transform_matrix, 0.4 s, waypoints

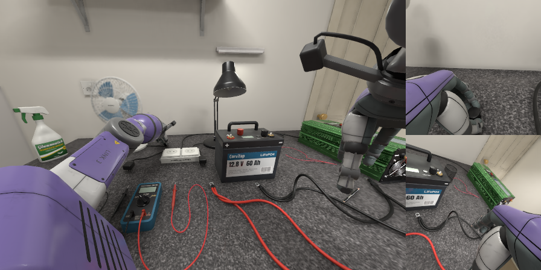R 482 38 230, 0 0 -100, 100 0 0, 96, tips 15 -12 123, 21 106 124, 4 106 125, -13 107 122. L 553 782 21, 43 12 -89, -3 -99 -14, 17, tips 16 -33 123, 24 -65 124, 6 -65 124, -10 -40 62. Base. Head 46 20. Camera 176 67 358, 66 67 -34, 72 -70 0
right matrix: 0.000 1.000 0.000 0.482 1.000 0.000 0.000 0.038 0.000 0.000 -1.000 0.230; gripper: 0.096; thumb: 0.015 -0.012 0.123; index: 0.021 0.106 0.124; middle: 0.004 0.106 0.125; ring: -0.013 0.107 0.122
left matrix: 0.901 -0.028 0.434 0.553 -0.086 -0.989 0.117 0.782 0.426 -0.143 -0.893 0.021; gripper: 0.017; thumb: 0.016 -0.033 0.123; index: 0.024 -0.065 0.124; middle: 0.006 -0.065 0.124; ring: -0.010 -0.040 0.062
base: 0.000 0.000 0.000
head: 0.798 0.350

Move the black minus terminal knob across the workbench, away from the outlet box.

left matrix: 0.901 -0.027 0.434 0.553 -0.086 -0.989 0.117 0.782 0.426 -0.142 -0.893 0.021; gripper: 0.000; thumb: 0.018 -0.054 0.115; index: 0.022 -0.053 0.121; middle: 0.006 -0.055 0.120; ring: -0.010 -0.040 0.061
